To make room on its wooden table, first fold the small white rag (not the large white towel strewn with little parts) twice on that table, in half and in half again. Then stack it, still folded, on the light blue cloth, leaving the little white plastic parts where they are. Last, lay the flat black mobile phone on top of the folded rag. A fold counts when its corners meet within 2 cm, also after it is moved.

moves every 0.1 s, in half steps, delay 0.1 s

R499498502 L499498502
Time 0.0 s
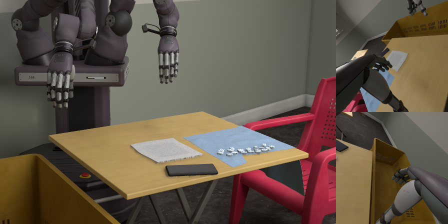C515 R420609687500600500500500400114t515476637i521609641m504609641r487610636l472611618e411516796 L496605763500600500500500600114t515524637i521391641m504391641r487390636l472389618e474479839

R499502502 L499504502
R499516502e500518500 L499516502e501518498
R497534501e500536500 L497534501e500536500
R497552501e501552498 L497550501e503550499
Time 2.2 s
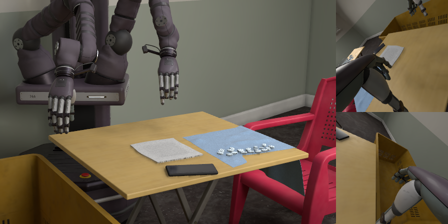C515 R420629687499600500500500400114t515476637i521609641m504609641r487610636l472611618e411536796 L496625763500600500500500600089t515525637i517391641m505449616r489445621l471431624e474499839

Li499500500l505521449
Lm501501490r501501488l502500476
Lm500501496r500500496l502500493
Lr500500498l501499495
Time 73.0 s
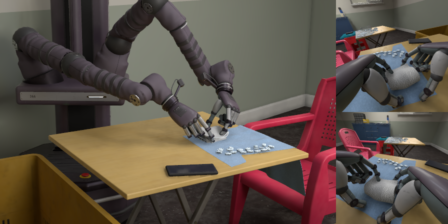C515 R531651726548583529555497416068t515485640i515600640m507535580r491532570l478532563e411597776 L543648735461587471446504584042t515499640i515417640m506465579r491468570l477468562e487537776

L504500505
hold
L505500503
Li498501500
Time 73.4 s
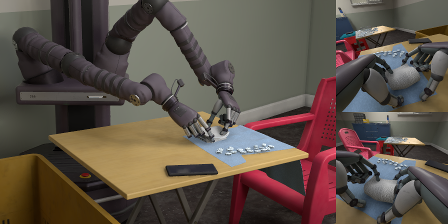C515 R531651726548583529555497416068t515485640i515600640m507535580r491532570l478532563e411597776 L543648735461587471446504584042t515499640i515417640m506465579r491468570l477468562e488537776

R496500503 L505500503
R496496503
R496492503
R497488501
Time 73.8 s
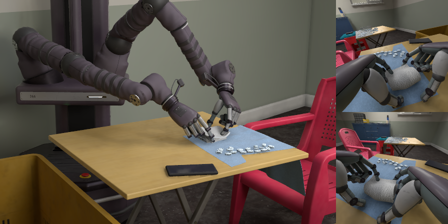C515 R531651726548583529555497416068t515485640i515600640m507535580r491532570l478532563e410597776 L544648735461587471446504584042t515499640i515418640m506465579r491468570l477468562e488537776

R498484499
R499478497 L501498503
R499472497i500499500 L501494503i499499501
R496468498i501500500 L499488502
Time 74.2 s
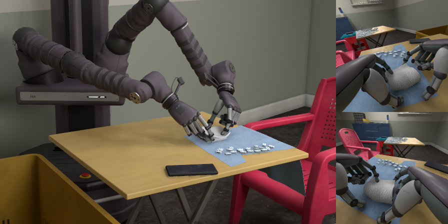C515 R531648726548583529555498416068t515485640i514600641m507535580r491532570l478532563e411596776 L544648735461588471446504584042t515499640i514418640m506465579r491468570l477468562e488537776

R494466499i501500500 L499482502
R488464498 L499472502
R483462498 L499464502
R479466500 L499458502i501500500
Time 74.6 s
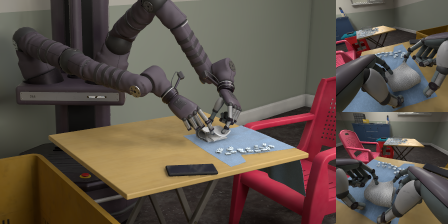C515 R531643725548583529554498416068t515485640i515600641m507535580r491532570l478532563e409593774 L544646736461588471445503584042t515498640i514417641m506465579r491468570l477468562e487535777

R478470502 L499456502
R480476503 L497462501i501500499e490480510
R485482503 L497470501
L499482502
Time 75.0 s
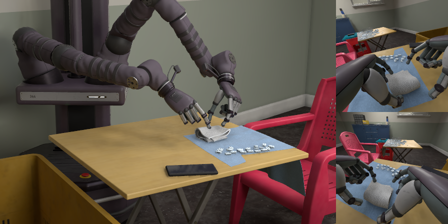C515 R527638725548583529554498416068t515485640i515600641m507535580r491532570l478532563e403588769 L544638736462588471445503584042t515498640i515417641m506465579r491468570l477468562e486530780

hold
R497498501
hold
hold
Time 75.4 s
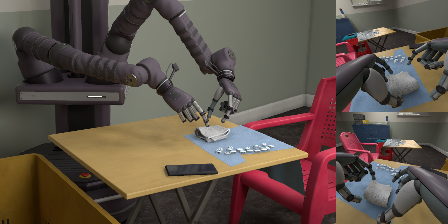C515 R526637725548583529554498416068t515485640i515600641m507535580r491532570l478532563e402587768 L544636736461588471445503584042t515498640i515417640m506465579r491468570l477468562e485529781

R512508507502508501500 L508506484504500505500t500507499i500493500
R528518511505516503500 L519516465511500508500t500513499i500488500
R540530515507520504500 L527526449517500511500t500511500
R537536511507520504500 L527530449518500512500
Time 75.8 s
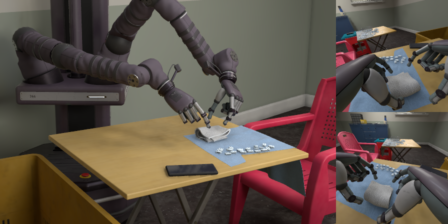C515 R528638726548583528551500414068t515485640i515600641m507535580r491532570l478532563e405588770 L546638733459587474445500584052t515505639i515410640m506465579r491468570l477468562e486531779

R525536509504514502500 L522532459513500509500
R512534507502508501500 L514532474509500505500
R503528504 L507530488
R500524504 L502526496500500500500
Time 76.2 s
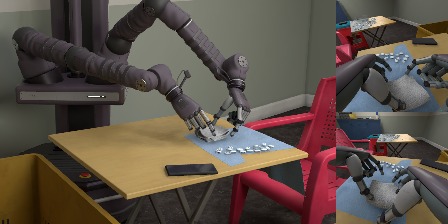C515 R534645727550583527542504410068t515485640i515600641m507535580r491532570l478532563e415592780 L550644726453587482446488583061t515511640i515405640m506465579r491468570l477468562e490540775

R497516501 L500520500e504524488
R498514504 L498516499
hold
hold
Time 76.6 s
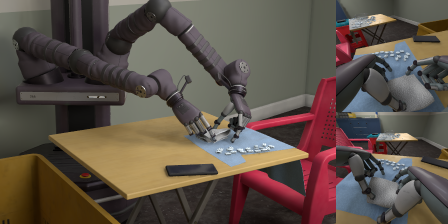C515 R534649727550583527542504409068t515485640i515599641m507535580r491532570l478532563e417595783 L550649725453587483446488583062t515512640i515405640m506465579r491468570l477468562e491544773

hold
Lt499497500
hold
hold
R496500503 L498502504496500498500
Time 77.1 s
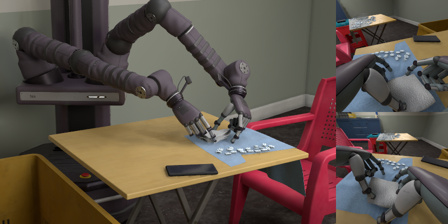C515 R534649727550583526542504409068t515485640i515599640m507535580r491532570l478532563e417596783 L550649725453587482446488583061t516511639i515406640m506465579r491468570l477468562e491545773

L498504504496500495500
R496500503 L498504504496500495500i500499501
hold
R494500503 L496502503496500498500
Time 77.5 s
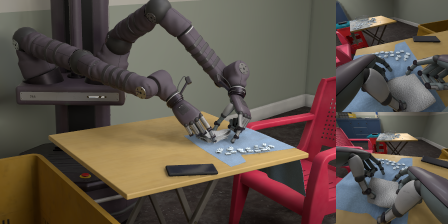C515 R534650727550583526542503409068t515485640i515599640m507535580r491532570l478532563e417596783 L551649725455587481446490584060t516511639i515406641m506465579r491468570l477468562e491545773

R492500502i499500500 Lt497498501
R489498503
R487496502
R485496503 Lt497498500i500500499
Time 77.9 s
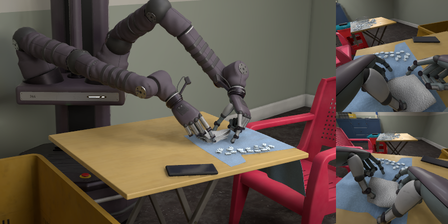C515 R534650727550583526542503409068t515485640i516600640m507535580r491532570l478532563e415595780 L550649725455587480446492584061t516511640i515405641m506465579r491468570l477468562e491544773

R485498503
R485496503i499499501 Lt496498500
R485496503i499498501
R486496504
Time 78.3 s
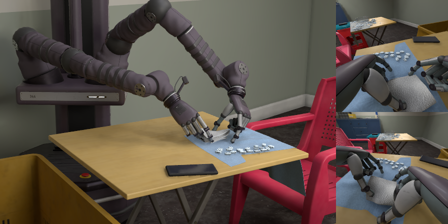C515 R532650727550583526542503409068t515485640i515600641m507535580r491532570l478532563e410593775 L550649725455587480446491584061t516511640i515405640m506465579r491468570l477468562e491544773

R486496504
R487498507
R486498504i499498499 Lt496498500
R487498502
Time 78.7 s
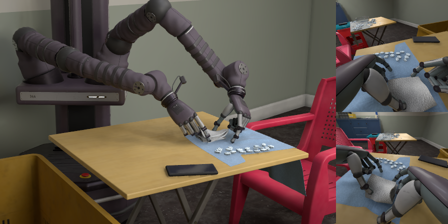C515 R530649728550583526542503409068t515485640i515600641m507535580r491532570l478532563e407591772 L550649725455587480446491584061t516511640i515405640m506465579r491468570l477468562e491544773

R491498504
Ri499500500
R496498503
hold
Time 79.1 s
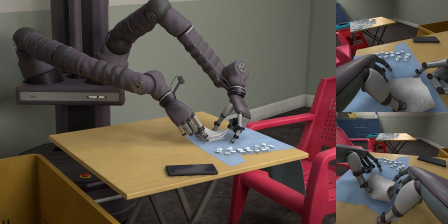C515 R528649728550583526542503409067t515485640i515599640m507535580r491532570l478532563e404590770 L550649725455587480446491584061t515511640i515405640m506465579r491468570l477468562e491544773

hold
R497494501
R497490501
R500486500
R502484496 Lt495499500
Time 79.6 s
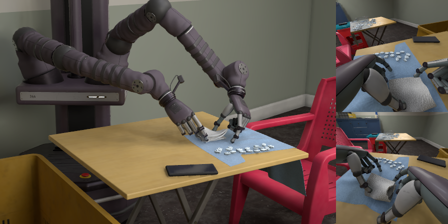C515 R528649728550583526542504409068t515484639i514599640m507535580r491532570l478532563e404589770 L550649725455587480446491584061t515511640i515405640m506465579r491468570l477468562e491544773

R504480493i501500500
R503480490i501501500
R501476489
R500472491 Lt496498500
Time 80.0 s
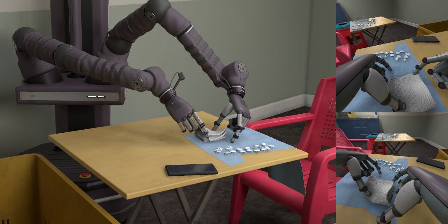C515 R528646726550583526542504409068t515484639i515599640m507535580r491532570l478532563e405589771 L550649725455587480446491584061t515511640i515405640m506465579r491468570l477468562e491544773

R497472489
R494474490
hold
R496490498
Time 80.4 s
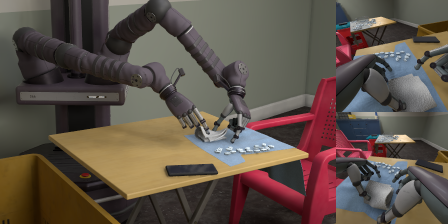C515 R528641724550583526542504409068t515484639i515599640m507535580r491532570l478532563e406588771 L550649725455587480446491584061t515511640i515405640m506465579r491468570l477468562e491544773

hold
hold
R500492521
R501488541
R501486557
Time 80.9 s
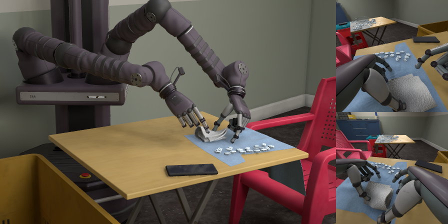C515 R528641725550583527542504409068t515484639i515599640m507535580r491532570l478532563e406587771 L550649725455587480446491584061t515511640i515405640m506465579r491468570l477468562e491544773

R502492560
R500504550
R500514534
R499518520
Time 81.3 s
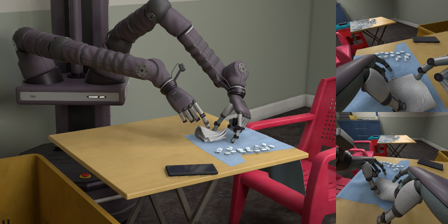C515 R529639735550583526542503409068t515484639i515599640m507535580r491532570l478532563e402581768 L550649725455587480446491584061t515511640i515405640m506465579r491468570l477468562e491544773

R496520512
R496518507
R494514506
R494508506 Lt496498500
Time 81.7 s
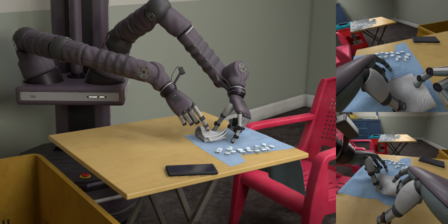C515 R529643737550583526542504409068t515484639i515599640m507535580r491532570l478532563e402581768 L550649725455587480446491584061t515511640i515405640m506465579r491468570l477468562e491544773

R492502507
R490500506
R490500506
R490498506i500499500
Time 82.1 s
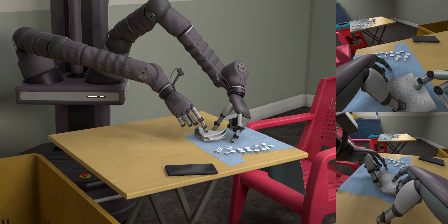C515 R527645738550583526542504409068t515484639i515600640m507535580r491532570l478532563e401580767 L550649725455587480446491584061t515511640i515405640m506465579r491468570l477468562e491544773

R490496506
hold
R495498504
hold
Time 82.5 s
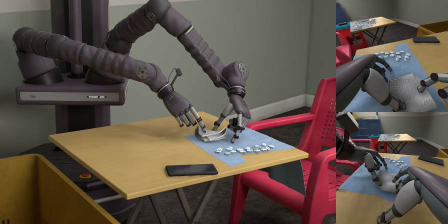C515 R526644739550583526542503409068t515485640i515600640m507535580r491532570l478532563e399579766 L550649725455587480446491584061t515511640i515405640m506465579r491468570l477468562e491544773

Ri500499501
hold
L499502502
R499502502 L500500500504500502500
R499504502 L501498498509500505500
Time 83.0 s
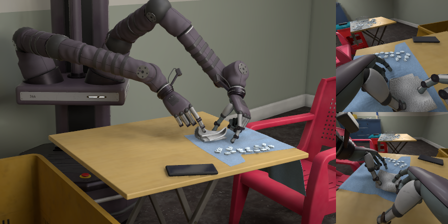C515 R526645739550583526542504409067t515485640i515599641m507535580r491532570l478532563e399579766 L550649725454587480446491584061t515511640i515405640m506465579r491468570l477468562e491544773

R499506502 L502494496514500508500
R499504502 L502492496516500508500
R496504503i500499499 L501494498516500508500
R495502504 L502494501512500507500t500499500
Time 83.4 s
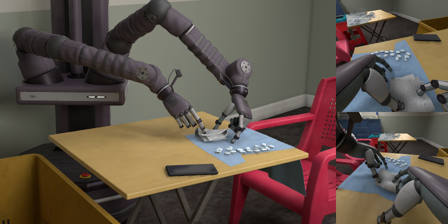C515 R526646739550583526542504409067t515485640i515599641m507535580r491532570l478532563e399580766 L551648724450586487447481583059t511510640i515405640m506465579r491468570l477468562e491545773

R493500505 Lt501500500i499500501
R493498505 Lt503501500
R491498504 Lt503502500
R491498504
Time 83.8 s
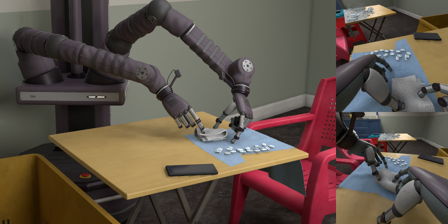C515 R525646740550583526542503409068t515485640i515599640m507535580r491532570l478532563e399579766 L551647724448585491447477582060t513510640i516405641m506465579r491468570l477468562e491546772

R492498507 L498502504502498501500
R492498507i499500501
hold
L498500504502500501500i498500499
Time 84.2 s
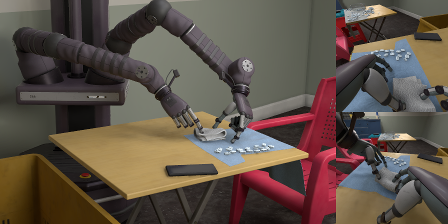C515 R524646740550583526542503409068t515485640i515600640m507535580r491532570l478532563e397578765 L551647724448585490447477582061t515511640i516405641m506465579r491468570l477468562e491546772

hold
Ri499498500
hold
R499498502
hold
R499496502 L498498504
R499490502 L499490502i499500501
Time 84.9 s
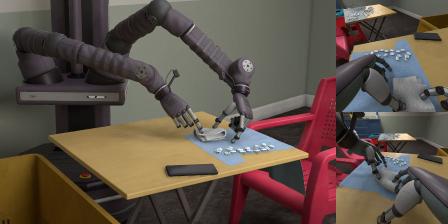C515 R524646741550583526542503409068t515485640i515600641m507535580r491532570l478532563e397577765 L551647724448585491447477582061t515511640i515405640m506465579r491468570l477468562e491546772

R499482502 L499480502
R499474502 L499468502
R497468501i501499499 L498458504i501500500
R496464495i501500500 L490452510498502499500
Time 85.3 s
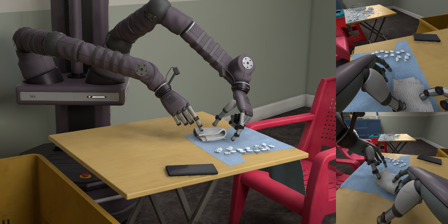C515 R524643741550583526542504409067t515485640i514599641m507535580r491532570l478532563e397576765 L551644725448585491447476581061t515511640i514405641m506465579r491468570l477468562e491545773

R495464484500498500500 L481454519495506497500
R493474467500490500500i500501500 L470464531488516493500
R492486451500486500500 L460478540481524492500
R488500442500484500500 L451488549478528490500
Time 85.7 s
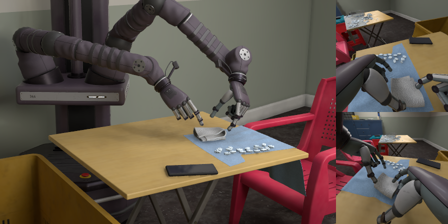C515 R523638737548583528545504411068t515484639i515599641m507535580r491532570l478532563e396576764 L547637728450586490451482585061t515511640i515405641m506465579r491468570l477468562e488537776

R488506442498484499500 L449494550476528489500
R489508449498486499500 L452496547481524490500e498474521
R491506461498490499500 L462498537484520492500
R495504479 L479496523
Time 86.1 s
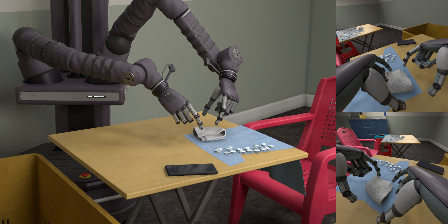C515 R521639727545583532553504416068t515484639i515599640m507535580r491532570l478532563e396586764 L539636737454587486465497594061t515511640i515405641m506465579r491468570l477468562e488530782

R498500492
hold
R497496501500500500500
hold
hold
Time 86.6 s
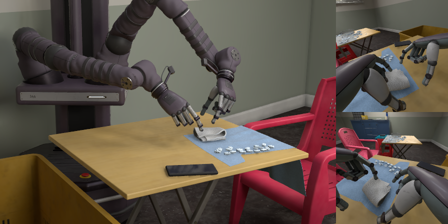C515 R521640725545583533555504416068t515484639i515599640m507535580r491532570l478532563e397588765 L537636738454588485469499595061t515511640i515405641m506465579r491468570l477468562e488528783

R502512510 L484504505499502502500
R505528516 L469512506
R506538519 L462518507
R505534516 L465520506
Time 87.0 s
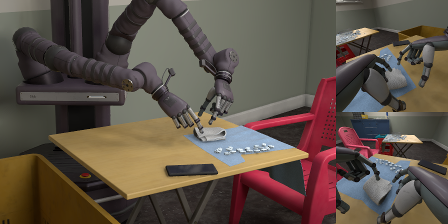C515 R521643726545583533555504416068t515484639i515599640m507535580r491532570l478532563e398589765 L534638739453587485469500595061t515511640i515405641m506465579r491468570l477468562e487528783

R502530513 L475520505
R500524509 L484522505
R498518504 L493520505
R499512502 L495518504
